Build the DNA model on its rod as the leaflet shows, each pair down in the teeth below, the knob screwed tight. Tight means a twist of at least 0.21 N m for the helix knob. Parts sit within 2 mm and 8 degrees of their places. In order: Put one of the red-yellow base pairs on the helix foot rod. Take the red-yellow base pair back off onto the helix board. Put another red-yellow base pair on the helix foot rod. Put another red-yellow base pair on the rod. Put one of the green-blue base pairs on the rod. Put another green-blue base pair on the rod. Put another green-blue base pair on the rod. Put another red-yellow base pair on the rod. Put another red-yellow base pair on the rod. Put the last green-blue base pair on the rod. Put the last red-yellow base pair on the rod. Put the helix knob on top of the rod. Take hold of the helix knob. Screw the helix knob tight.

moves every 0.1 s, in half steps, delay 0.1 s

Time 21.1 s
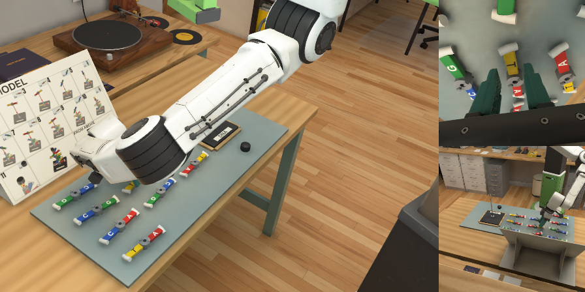C539 R458713467515594530411500545034e481614387

R500528500500500500466
R500516500
hold
R500500500
hold
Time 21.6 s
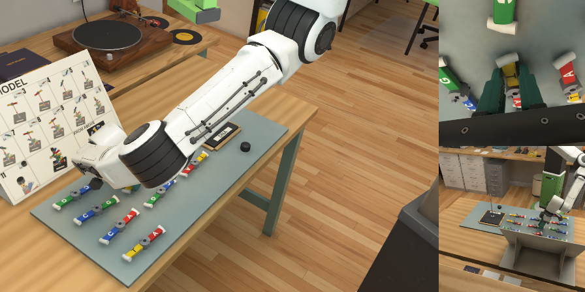C539 R458718467516594530411500545019e482618389

hold
hold
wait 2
R504476506e493482495
R509452515e485466494
R521434537500504500500e476458501
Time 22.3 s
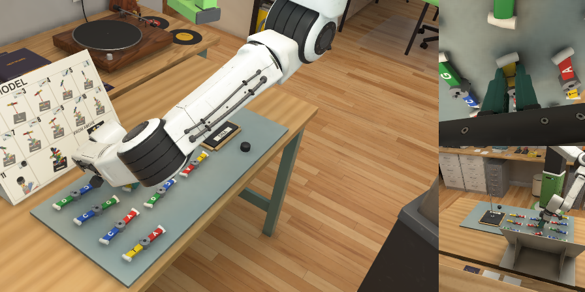C539 R458715468515594530411500545015e482617388

R534428559500506500500e468460515
R541424573500508500500e461460527
R542424576501508498500e458462534
R543426578501506498500e457466541
R543428578501506498500e459470548
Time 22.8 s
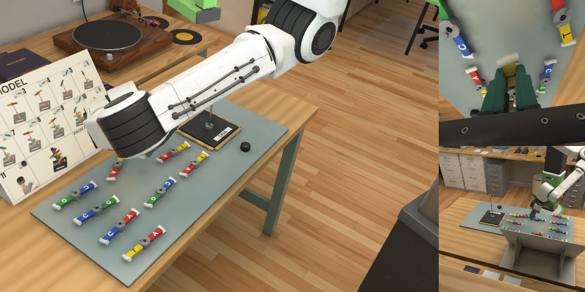C539 R467698482517594529413500549015e473606393

R543428578500508500500e460472555
R543430578500508500500e460472561
R544434581500508500500e461476568
R544434581502506501500e464476572
R546436582501506498500e466476581
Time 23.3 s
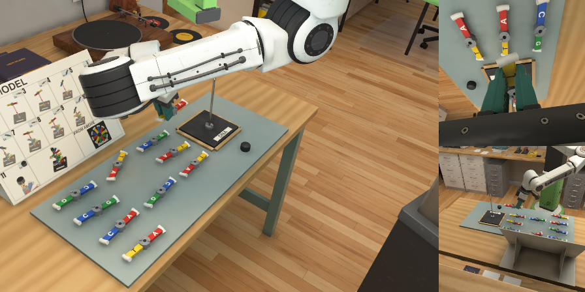C539 R478680503519594528416500555015e462598408

R547438584501504498500e469474587
R547440586
R547442586
R548448589
R548456589e491482605
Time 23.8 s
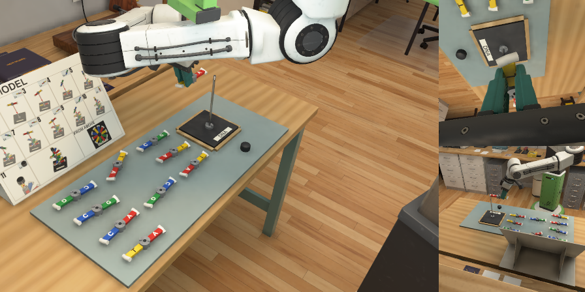C539 R491663525520594528418500557015e455592431

R541470573e497484590
R530482553
R516492530
hold
hold
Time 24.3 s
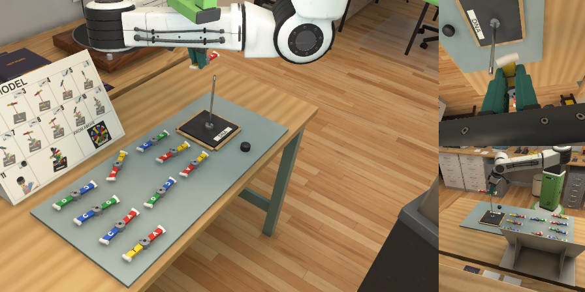C539 R500657542520594528418500557015e454589451

hold
R512502486
R526506474
R533512468
R531516472
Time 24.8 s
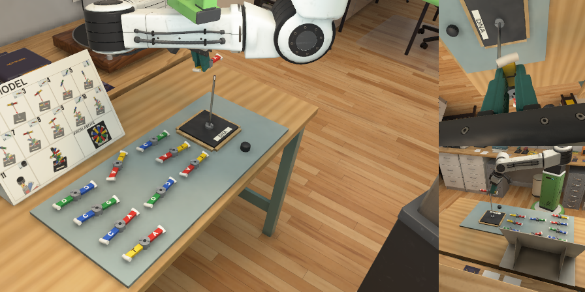C539 R503657539520594528418500557015e454590450

R523518481
R514520493e502506505
R509518499
R507518503
R506530502
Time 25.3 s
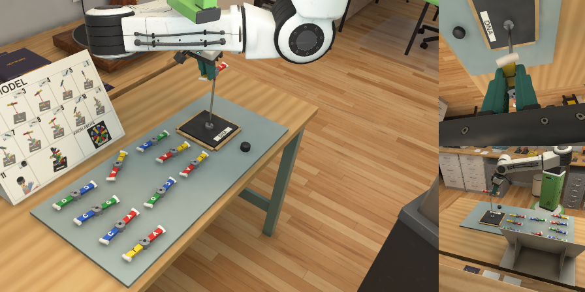C539 R508662536520594528418500557015e454592449

R502546501
R498570499
R498592499e513550505
R500602500
R500602500
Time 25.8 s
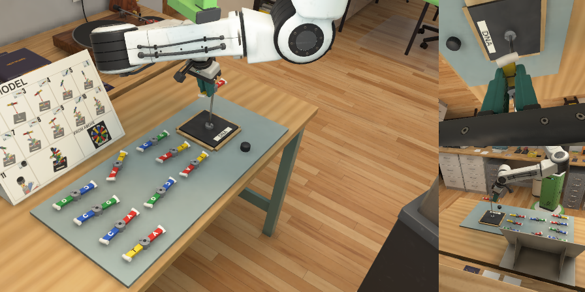C539 R508680536520594528418501557015e456601450

R500602500
R500602500
R499594497e522548509
R499580497
R500554500
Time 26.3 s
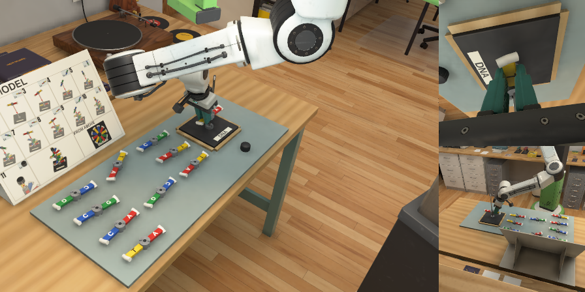C539 R508706536520594528418500557015e462616451

R500530500499500502519
R500510500
hold
R498500499
hold
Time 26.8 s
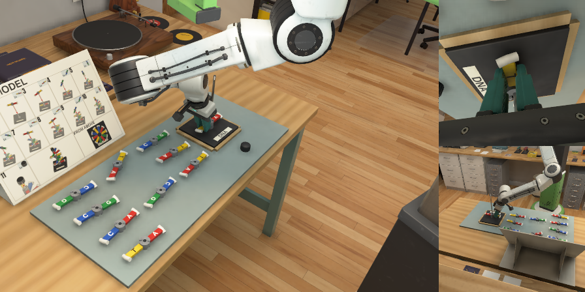C539 R508712536520594528418500557021e464621453

R500500500
hold
hold
R495482491
R488464482
R470456462500504500500
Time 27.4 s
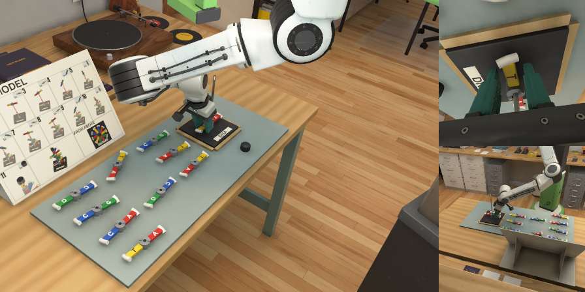C539 R508711535519594528418500557034e464620452

R455460440500506500500
R444474427500508500500
R440488425500510500500e489462422
R438502425501510498500e496470425
R438512425501510498500
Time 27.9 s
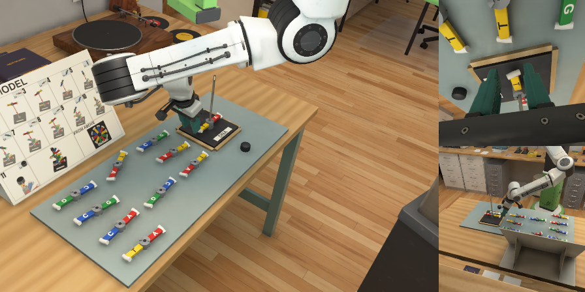C539 R496703520521594527422499562034e459610435

R439524427500510500500
R443530433500508500500
R455528447498506499500
R470522464
R486514481
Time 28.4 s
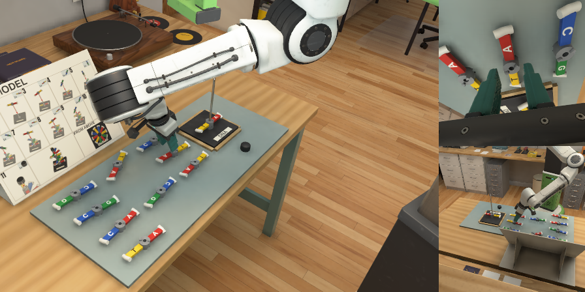C539 R480709503523594525427500568034e462609418

hold
hold
hold
R503512503
R505526504
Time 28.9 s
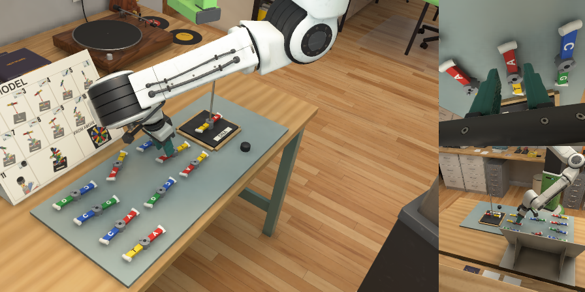C539 R479711500523594525427500568034e463610417

R505534504
R501532503502500501466e506522511
R500522500e503512508
R500510500
hold
